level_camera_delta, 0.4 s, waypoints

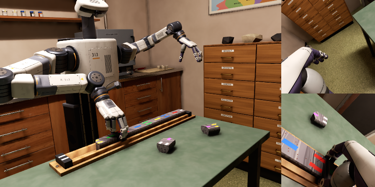R -109 323 803, 1 100 0, 68 0 -74, 41, tips 15 19 124, 24 75 125, 6 75 125, -10 40 61, -21 40 55. L 283 100 1344, 0 100 0, -78 0 63, 96, tips 15 12 123, 21 -106 124, 4 -106 125, -13 -107 122, -28 -104 102. Base. Camera 366, -1 21 98, 100 6 0

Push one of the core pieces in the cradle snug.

R496500496500500500485t504540485i498478495m499478493r500500496l500501497 L500500500 B500500500
